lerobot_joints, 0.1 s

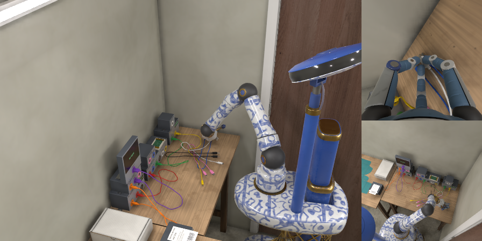R joints 60 43 34 116 -105 58 -41, 415 -409 874, 3 -75 -66, -1 66 -75, 9, tips 0 -13 146, 11 4 146, -12 5 146. Torso joints 508. Base. Camera 140 1453 2189, 20 -82 -54, -98 -21 -4
{"j1.pos": 60.0, "j2.pos": 43.2, "j3.pos": 33.8, "j4.pos": 115.6, "j5.pos": -105.5, "j6.pos": 57.7, "j7.pos": -40.9, "grip.pos": 7, "thumb_x.pos": 0.0, "thumb_y.pos": -12.9, "thumb_z.pos": 146.4, "index_x.pos": 11.3, "index_y.pos": 3.6, "index_z.pos": 146.0, "middle_x.pos": -12.2, "middle_y.pos": 5.2, "middle_z.pos": 146.4, "t1.pos": 507.5, "forward.pos": 0.0, "left.pos": 0.0, "turn_left.pos": 0.0}

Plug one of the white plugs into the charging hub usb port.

{"j1.pos": 60.5, "j2.pos": 42.6, "j3.pos": 34.1, "j4.pos": 115.3, "j5.pos": -103.8, "j6.pos": 56.7, "j7.pos": -42.9, "grip.pos": 8, "thumb_x.pos": 0.0, "thumb_y.pos": -13.1, "thumb_z.pos": 146.5, "index_x.pos": -7.8, "index_y.pos": 11.9, "index_z.pos": 138.7, "middle_x.pos": 11.8, "middle_y.pos": 6.2, "middle_z.pos": 134.4, "t1.pos": 507.2, "forward.pos": 0.1, "left.pos": 0.0, "turn_left.pos": 0.0}
